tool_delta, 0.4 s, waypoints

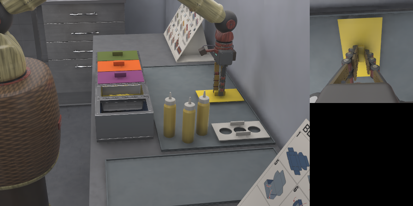R 263 710 1450, 1 100 0, 13 0 -99, 16. Base. Camera 749, 0 47 88, 100 -1 0

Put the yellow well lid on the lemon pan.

R495499485500501500493 B501500500
